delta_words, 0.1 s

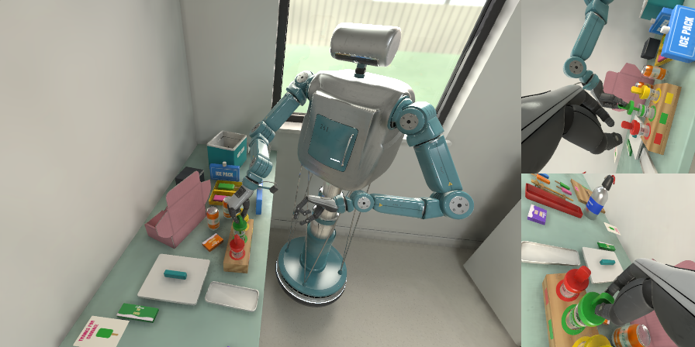R -54 670 654, 2 100 -3, -83 0 -56, 0, tips 16 35 124, 17 56 125, 7 45 63. L 169 628 624, -63 71 -30, 75 48 -45, 6, tips 15 -32 124, 16 -62 125, 6 -44 74. Base. Camera 837, 2 57 82, 100 -4 0

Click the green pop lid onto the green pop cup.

R down 20 tipaway 0t504529487i504473486m500500500 L right 0 open 1t500500500i500500500m500501500 B500500500
